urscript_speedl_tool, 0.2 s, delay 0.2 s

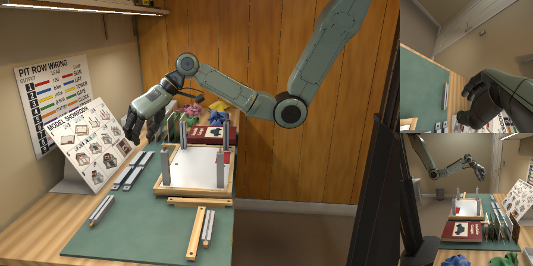R -192 331 852, -35 91 21, -66 -8 -75, 36, tips 20 28 149, 31 83 150, 8 84 150, -13 48 79. Base. Camera 581, -1 36 93, 100 3 0

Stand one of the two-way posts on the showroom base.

speedl(in_tool([-0.021, 0.089, 0.013, 0.27, 0.28, 0.57]), a=5)
rq_move(174)
set_thumb([0.000, 0.000, 0.000])
set_index([0.000, 0.000, 0.000])
set_middle([0.000, 0.000, 0.000])
set_ring([0.000, 0.000, 0.000])
set_base([0.000, 0.000, 0.00])
